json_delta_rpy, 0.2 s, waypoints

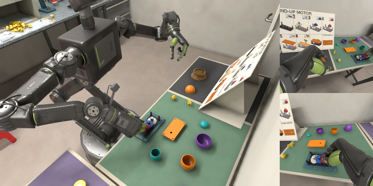R 451 -260 56, 21 66 -72, 94 -33 -2, 0, tips 15 37 124, 17 54 125, 6 44 65, -10 42 59, -22 41 53. L 440 120 153, -4 -68 -73, -100 7 -1, 8, tips 15 -31 124, 15 -64 126, 6 -44 74, -10 -40 66, -22 -39 60. Camera 709 -695 683, -39 64 -67, 88 47 -6

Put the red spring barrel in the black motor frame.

{"right": {"position": {"x": 0.4, "y": -0.5, "z": -3.0}, "thumb": {"thumb_x": 0.9, "thumb_y": 6.4, "thumb_z": -1.8}, "index": {"index_x": 0.9, "index_y": -6.5, "index_z": -2.2}, "middle": {"middle_x": -0.1, "middle_y": -0.1, "middle_z": -0.2}, "ring": {"ring_x": -0.2, "ring_y": 0.2, "ring_z": -0.2}, "little": {"little_x": 0.4, "little_y": 0.0, "little_z": 0.0}}, "left": {"position": {"x": 0.0, "y": 0.2, "z": 0.0}, "grip": 0.09, "thumb": {"thumb_x": -0.1, "thumb_y": 0.1, "thumb_z": 0.0}, "index": {"index_x": -0.1, "index_y": 0.1, "index_z": 0.0}, "middle": {"middle_x": 0.0, "middle_y": 0.0, "middle_z": 0.1}, "ring": {"ring_x": 0.0, "ring_y": 0.0, "ring_z": -0.6}, "little": {"little_x": 0.1, "little_y": 0.0, "little_z": 0.1}}}
